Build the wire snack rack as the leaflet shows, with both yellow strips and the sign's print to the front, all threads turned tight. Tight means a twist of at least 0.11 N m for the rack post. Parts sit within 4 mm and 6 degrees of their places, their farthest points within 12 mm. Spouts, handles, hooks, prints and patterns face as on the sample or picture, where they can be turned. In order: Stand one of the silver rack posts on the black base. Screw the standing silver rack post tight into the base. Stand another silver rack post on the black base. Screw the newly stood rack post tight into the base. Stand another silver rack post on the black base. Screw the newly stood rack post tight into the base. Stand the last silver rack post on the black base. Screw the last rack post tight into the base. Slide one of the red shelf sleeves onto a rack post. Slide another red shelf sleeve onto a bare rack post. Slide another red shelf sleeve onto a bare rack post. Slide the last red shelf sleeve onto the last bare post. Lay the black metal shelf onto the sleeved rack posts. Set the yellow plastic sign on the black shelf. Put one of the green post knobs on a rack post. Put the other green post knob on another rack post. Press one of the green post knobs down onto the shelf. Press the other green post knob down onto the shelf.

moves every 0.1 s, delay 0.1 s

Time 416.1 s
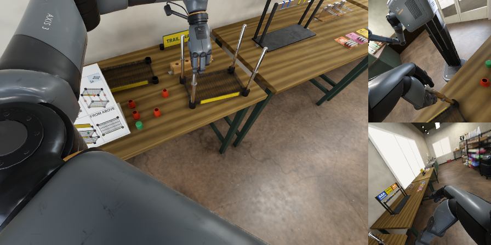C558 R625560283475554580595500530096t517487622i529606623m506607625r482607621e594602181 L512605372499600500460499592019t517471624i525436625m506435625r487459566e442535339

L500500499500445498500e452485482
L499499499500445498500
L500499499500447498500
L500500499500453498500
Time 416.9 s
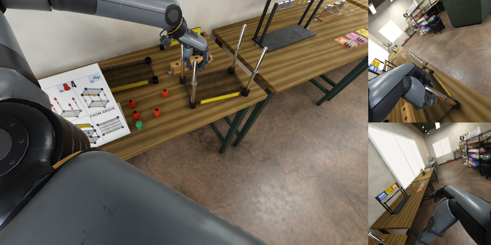C558 R625560283475554580595500530096t517487622i529606623m506607625r482607621e594602182 L512605372499600499402499478019t517471624i525436625m506435625r487459566e417522325

L501500498500471499500e491501494
L501500498500469499500e489513497
L500500500500465499500e490519500
L500500501501463499500
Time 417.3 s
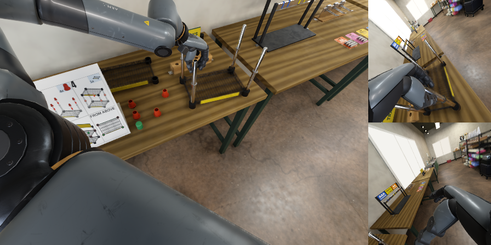C558 R625561283475554580595500530096t517487622i529606623m506607625r482607621e593602182 L512605371499600499419499442019t517471624i525436625m506435625r487459566e414524323

L501499501501458499500
L503499501500451498500
L503499501500447498500
L502499501500445499500
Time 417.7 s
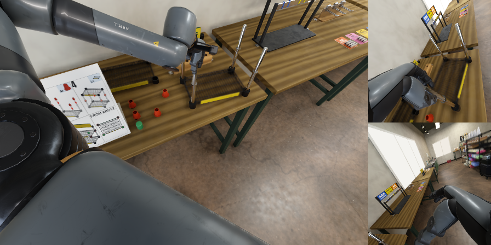C558 R625560283475554580595500530096t517487622i529606623m506607625r482607621e594602182 L512605371500600499482499402019t517471624i525436625m506435625r487459566e421529329

L501500501500445499500
L501500500500445499500t500498500i500502500m500502500e547500519
L501500500499445499500t500494500i499506500m500506500
L501500500499446500500e546502512
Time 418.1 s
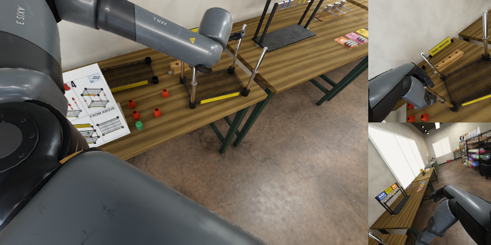C558 R625560283475554580595500530096t517487622i529606623m506607625r482607621e594602181 L512605372501600500551500414017t517470624i525437625m506436625r487459566e434530336

L501500499499461500500t500495500i499506500m500506500
L501499499499483500500t500495500i499506500m500501499
Lt500495500i499506500
Lt500497499i500502499m500506498
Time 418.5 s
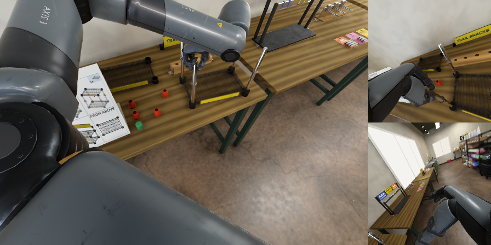C558 R625561283475554580595500530096t517487622i529606623m506607625r482607621e593602181 L512605372501600500584500446008t517465624i524443626m506438626r487459566e447532339

L501500498500501501500t501487495i500506497m500511496r500500498
L501501498500517501500t502478491i499511495m500515494r500500497
L501500498500538501500t503474488i499513494m500516492
L500500497500551501500t502476489r500500497e461493489
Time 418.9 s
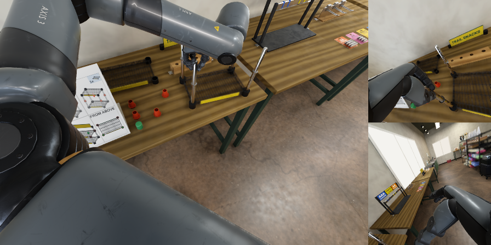C558 R625561283475554580595500530096t517487622i529606623m506607625r482607621e593602181 L512605372500600500567500425004t518462623i524446624m506439626r487459564e442531338

L499499497500555501500m500517492r500500497
L499499498500554501500i499510496
L498499498500554501500r500500497e454496477
L498500498500555501500
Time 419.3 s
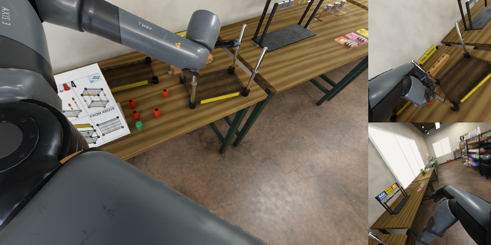C558 R625560283475554580595500530096t517487622i529606623m506607625r482607621e594602181 L513605371500600500502500400003t518462623i524446624m506439625r487459561e428530333

L497500499500555501500
L497500499500550500500t502476490r500499498
L497500500500542500500e489491488
L497500500499537500500
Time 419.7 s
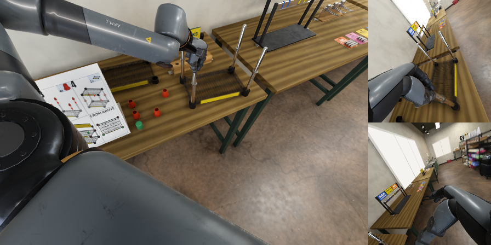C558 R625560283475554580595500530096t517487622i529606623m506607625r482607621e594602182 L512605370500600500432500427003t518462623i524446624m506439625r487459558e414528324

L498500501499534500500r500499499
L498500502500532500500
L498500502500531501500
L498500502500532501500e511498508
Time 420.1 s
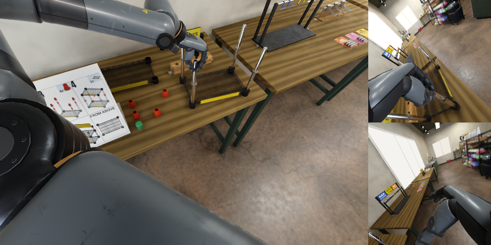C558 R625560284475554580595500530096t517487622i529606623m506607625r482607621e594602182 L511605370500600500405500469003t518462623i524446624m506439625r486458557e413525323

L498500502500535501500
L498500502500537501500
L498500502500542502500
L498500502500548502500
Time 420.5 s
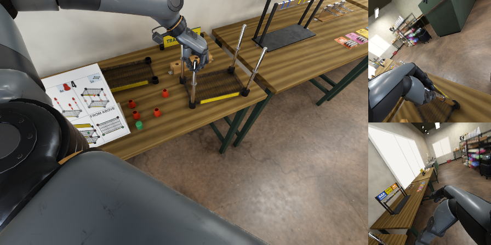C558 R625561283475554580595500530096t517487622i529606623m506607625r482607621e593602182 L511605370500600500402500522003t518462623i524446624m506439625r486458557e419527327

L499500502500553502500e540514523
L500500502500554502500
L500500502500555502500
L500500501500555502500e549511515
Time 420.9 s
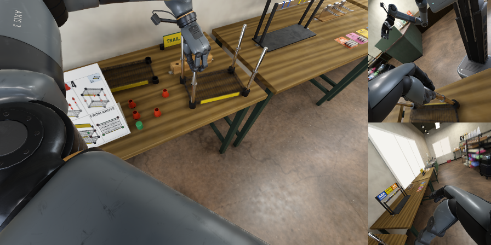C558 R625560283475554580595500530096t517487622i529606623m506607625r482607621e594602181 L511605371501600501446500584003t518463623i524447624m506439625r486458557e434533336

L501500501500555503500
L502500501500555503500
L502500500501555502500t501486495i500505498m500509496e534503503
L502500500501555502500t500499500i500501500m500501500
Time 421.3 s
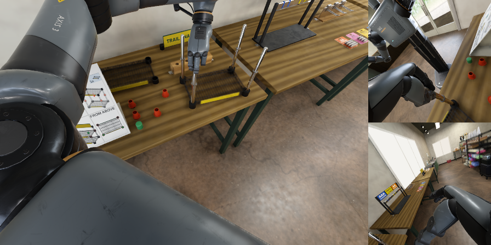C558 R625560283475554580595500530096t517487622i529606623m506607625r482607621e594602181 L511605372501600500533500594004t518463623i524447624m506440625r486458557e455537340

L502500499501545502500t500501500i500499500m500499500
L502500499501525502500t500501500i500498500m500498500
L501500500501509502500i500498500m500497500
Lt499502500i500497500m500497500
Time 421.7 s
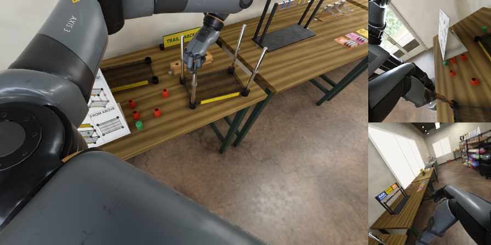C558 R625561283475554580595500530096t517487622i529606623m506607625r482607621e593602182 L511605372501600500569500572008t518466624i524445624m506438626r486458557e459538341

Lt499506499i501492500m500495499r500501503
Lt498506499i501490500m500498499r500502506
Lt499504500i501493501m500500499r500502506
L500500499500490500500i500498501r500501506
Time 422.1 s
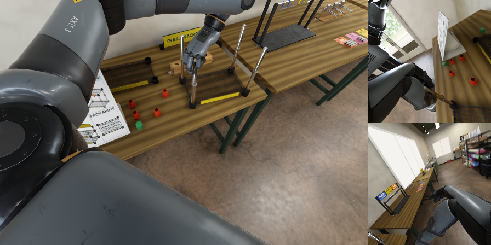C558 R625561283475554580595500530096t517487622i529606623m506607625r482607621e593602182 L511605372500600500570500572020t517471623i525436624m506434625r487459561e459538341

L500500498500468499500e493499500
L499500499500452499500t500499500m500501500r500500503
L498499500500446499500e475498499
L498500500500445498500
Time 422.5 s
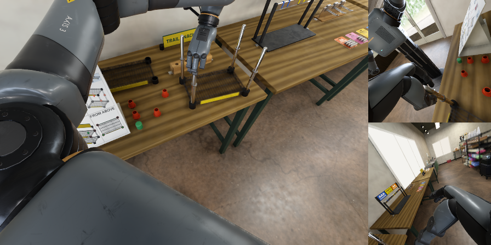C558 R625561283475554580595500530096t517487622i529606623m506607625r482607621e593602181 L511605372499600500526500596020t517471624i525436625m506435624r487460566e456538341

L499500499500445498500e461492495
L499499499499445498500
L499498499500445498500e453487486
L500499499500445498500
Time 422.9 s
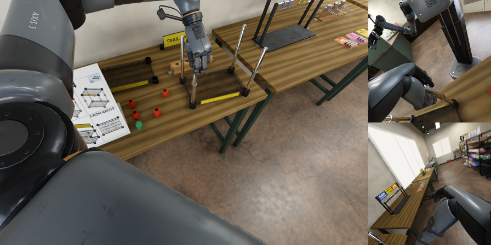C558 R625560283475554580595500530096t517487622i529606623m506607625r482607621e594602181 L511605371499600500439499580019t517471623i525436625m506436624r487460567e435533337

L500499499500445498500e456483478
L500500499500448498500
L501499499500454498500
L501499499500459498500e480484482
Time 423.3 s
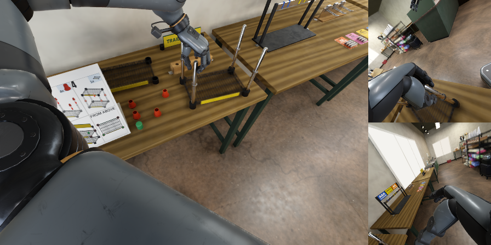C558 R625561283475554580595500530096t517487622i529606623m506607625r482607621e594602182 L511606371498600500403498523019t517471623i525436625m506436624r487460567e423528330

L501499500501463498500
L502499499501467498500e491487488
L502500498500470498500
L501500498500471499500e491504495
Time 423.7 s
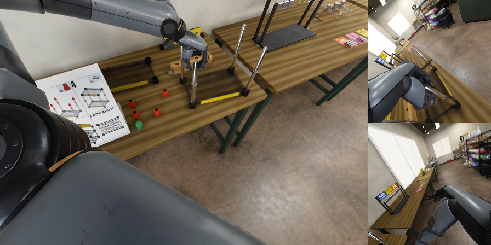C558 R625560283475554580595500530096t517487622i529606623m506607625r482607621e594602182 L511605371499600500406499465019t517471623i525436625m506436624r487460567e416521323

L500500499500469499500e490514498
L500500501500465499500e492518501
L500499502501462498500
L501499501501456498500
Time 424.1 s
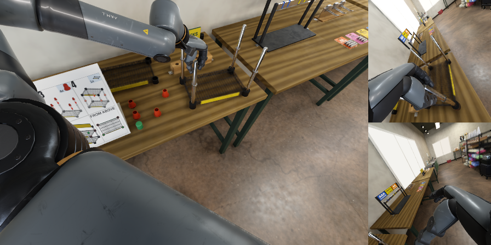C558 R625560283475554580595500530096t517487622i529606623m506607625r482607621e594602182 L511605371500600499435499424019t517471623i525436625m506436624r487460567e413528323

L503499500500450498500
L503499500500446499500
L502500501500445499500
L502500501500445499500
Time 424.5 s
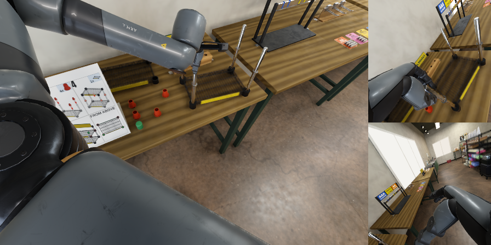C558 R625560283475554580595500530096t517487622i529606623m506607625r482607621e594602182 L512605371501600500497500400019t517471623i525436625m506436624r487460567e421530330

L501501501499445499500t500498500i500504499m500502500e548499519
L500500500499445499500t500495500i499506499m500505500
L500499500499448500500e543501511
L501500499499466500500t500501500i500504500m500505500
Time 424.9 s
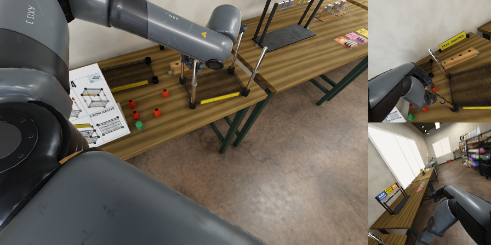C558 R625560283475554580595500530096t517487622i529606623m506607625r482607621e593602182 L512605371501600501571500429013t517469624i525440624m506439624r487460567e439531337

L501500499499487501500t500501500i500503500m500505500
Lt500502500i500504501m500500499
Lt500496499i500501500m500502499
Lt501486496i500505498m500506497r500500498
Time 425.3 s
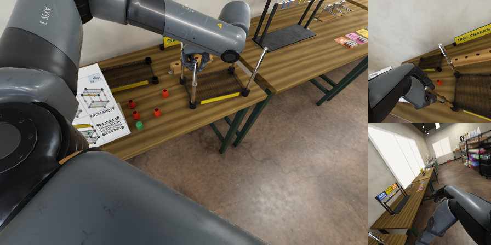C558 R625561283475554580595500530096t517487622i529606623m506607625r482607621e594602181 L512605371500600500584500445011t517469624i524443625m506441625r487460567e447532339

L501500499500503500500t503477492i499509495m500511495r500500497
L501500500500520500500t503478492i499511495m500511495
L500499500500541500500t502485495i499508497m500509496r500500497
L500499500501552501500t502484495i499508497r500500497e460493488
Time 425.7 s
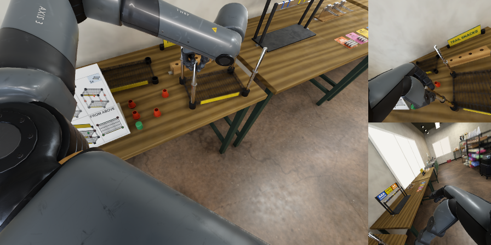C558 R625561283475554580595500530096t517487622i529606623m506607625r482607621e593602182 L512605371500600500563500423007t517465623i524443624m506442624r487460563e440531338

L501499499501554501500t502481493i499509496m500510495r500500497
L501499499500554501500t503479492i499511496m500511495r500500497
L501499499500555501500t503478491i499511495m500512494
L500500499501555501500r500499497e463496477
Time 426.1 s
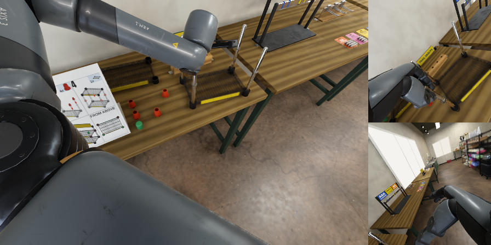C558 R625560283475554580595500530096t517487622i529606623m506607625r482607621e594602182 L513605370500600499487499401006t517465623i524444624m506442624r487460560e422530330

L500500499501553501500
L500499499500548500500
L500500499499541500500i499511496r500499499e491492490
L500500499500538501500
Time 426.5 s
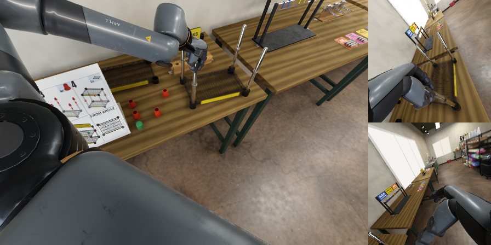C558 R625560283475554580595500530096t517487622i529606623m506607625r482607621e594602182 L512605370500600499430499429006t517465623i524443624m506442624r487459557e414528324

L500500499500535501500
L500500499500532500500
L500500499500531501500
L500500499501533501500e512500509
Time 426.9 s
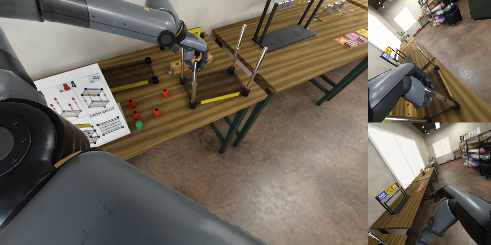C558 R625560283475554580595500530096t517487622i529606623m506607625r482607621e594602182 L512605370500600500403500477006t517465623i524443624m506442624r487458557e415525324

L500500499500537501500
L500500498500539502500
L499500498500544502500
L499500498500551502500e532515521
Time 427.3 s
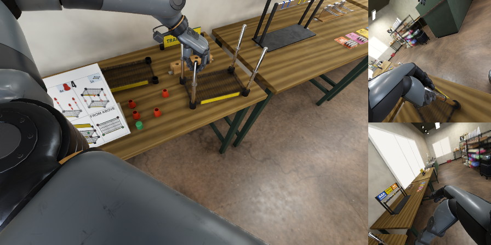C558 R625560283475554580595500530096t517487622i529606623m506607625r482607621e594602181 L512605370500600501403499526006t517465623i524444624m506442624r487458557e420527328

L499500498499554502500
L499500498499554502500e544514520
L498500499500555502500
L498500499501555502500e545508512
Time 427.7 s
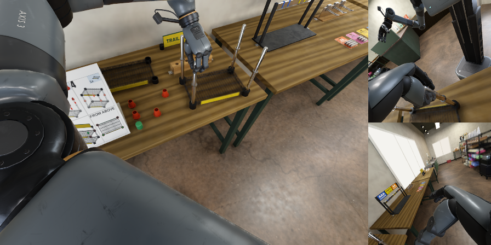C558 R625560283475554580595500530096t517487622i529606623m506607625r482607621e594602181 L511605370500600500451500587006t517465623i524444624m506442624r487458557e435533336

L498500499501555502500
L498500500501555502500t501480493i499509497m500511495r500499499
L498500500501555502500t500490497i500504499m500505498e529502502
L499500500502554503500t500499500i500499500m500499500r500501500
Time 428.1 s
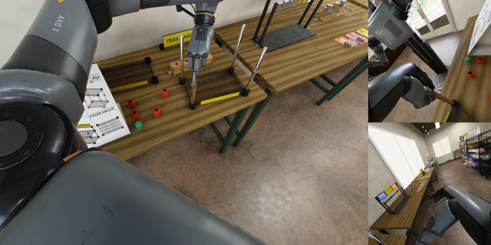C558 R625561283475554580595500530096t517487622i529606623m506607625r482607621e593602181 L511605370502600499530500595006t517466623i524444624m506442624r486457556e452537340

L499500500502539503500t500501500r500501501
L499500500501518501500i500498500m500498500
L498500501501506501500t500501499i500498500m500498500
L498500501t500502499i500496500m500496500
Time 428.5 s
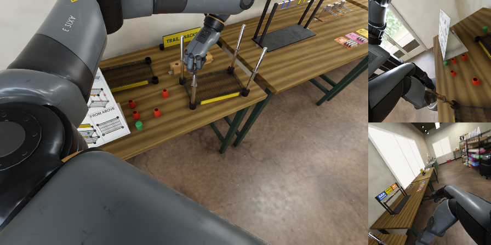C558 R625561283475554580595500530096t517487622i529606623m506607625r482607621e593602181 L511605371501600499569500572011t517469624i524442624m506441624r487458557e458537341

Lt500502499
hold
L500500500500499500500i500498500m500499500r500500501
L500500500500483499500t500500501i500498500m500499500r500501505
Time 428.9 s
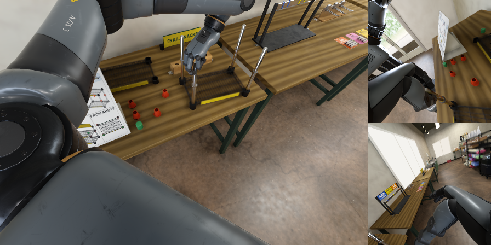C558 R625561283475554580595500530096t517487622i529606623m506607625r482607621e593602182 L511605371500600500570500571017t517471622i525439624m506437624r487458557e458537341

L501500500500462499500i500498500r500501505e493500500
L500500500500449499500r500501506
L499500500500446499500i500499500m500499500r500501505e473497498
L499500500500445498500
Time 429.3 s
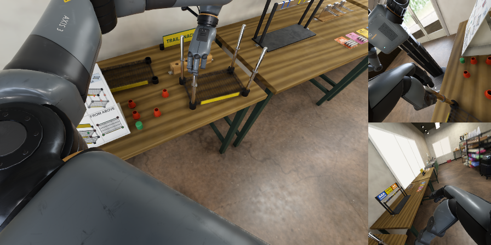C558 R625561283475554580595500530096t517487622i529606623m506607625r482607621e593602181 L511605371499600501520499598018t517471623i525436624m506436624r487460564e455538340

L499500500500445498500r500500502e458492492
L499499499499445498500
L499499499499445498500e453487484
L500499500500445498500
